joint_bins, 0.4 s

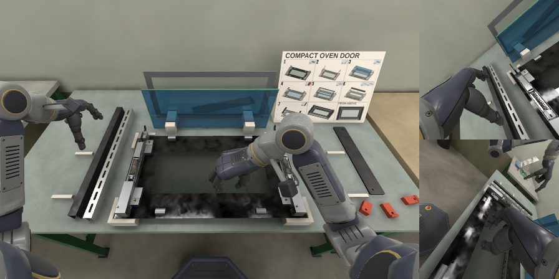R joints 40 36 -60 118 68 -101 -35, 334 -54 968, 0 0 -100, -1 100 0, 34, tips 15 23 125, 24 71 126, 6 71 125, -10 41 66, -21 39 59. L joints 64 52 -45 106 46 -98 7, 480 357 1036, 0 0 -100, -100 0 0, 96, tips 15 12 123, 23 -106 124, 6 -106 125, -10 -40 72, -21 -38 71. Torso joints 600. Base. Head 0 51. Camera 109 1 1455, 62 0 -78, 0 -100 0

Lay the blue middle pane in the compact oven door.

126 131 131 125 127 130 132 61 128 134 127 127 124 127 128 125 127 128 128 128 128 128 128 123 130 127 127 126 128 132 222 128 119 129 129 140 129 128 138 128 128 127 125 128 127 125 128 128 128 128 128 128
